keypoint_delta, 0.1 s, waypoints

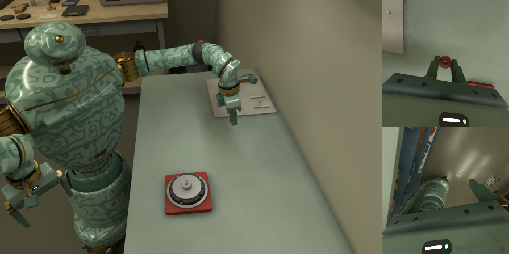R -404 617 385, 0 100 0, -68 0 -73, 110. L 126 623 729, 16 99 1, 8 0 -100, 29. Base. Camera 748, -3 67 74, 100 4 0

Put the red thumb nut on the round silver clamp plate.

R500500499501499500501500501 L454499437497501510500501488 B500500500
